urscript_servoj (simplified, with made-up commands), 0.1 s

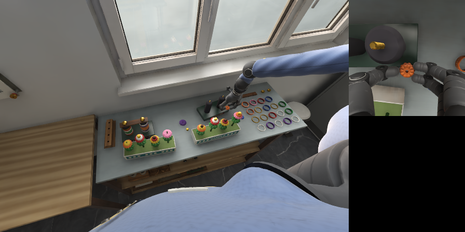R joints 87 66 -124 96 -49 -7 -156, 661 -573 802, 8 2 -100, 8 -100 -1, 28, tips 0 -28 158, 15 23 159, -15 22 160. Torso joints 845. Base. Head -15 55. Camera 126 -29 1650, 55 -14 -82, -26 -97 0
servoj([1.5208, 1.1539, -2.1604, 1.6836, -0.8595, -0.1205, -2.7262])
rq_move(208)
set_thumb([0.000, -0.028, 0.158])
set_index([0.015, 0.023, 0.159])
set_middle([-0.015, 0.022, 0.160])
set_torso([0.845])
set_base([0.000, 0.000, 0.0000])
set_head([-0.2625, 0.9596])

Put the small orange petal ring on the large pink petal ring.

servoj([1.5996, 1.1921, -2.1398, 1.7591, -0.9571, -0.1205, -2.6934])
rq_move(214)
set_thumb([0.000, -0.026, 0.158])
set_middle([-0.015, 0.020, 0.159])
set_torso([0.844])
set_base([0.000, 0.000, 0.0002])
set_head([-0.2601, 0.9588])
